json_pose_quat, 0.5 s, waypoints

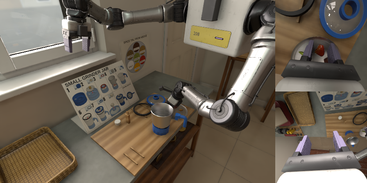R 642 -210 460, 21 1 -98, -94 -29 -20, 66. L 206 -104 35, 21 -42 -88, -90 -44 0, 43. Base. Camera 776 465 645, -44 -72 -53, -84 54 -3
{"right": {"position": [0.642, -0.210, 0.460], "rotation": [0.066, -0.798, 0.593, -0.081], "gripper": 0.066}, "left": {"position": [0.206, -0.104, 0.035], "rotation": [0.127, 0.824, -0.512, 0.205], "gripper": 0.043}, "base": [0.000, 0.000, 0.000]}

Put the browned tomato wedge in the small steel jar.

{"right": {"gripper": 0.065}, "left": {"position": [0.206, -0.104, 0.034], "rotation": [0.127, 0.824, -0.514, 0.204], "gripper": 0.034}}
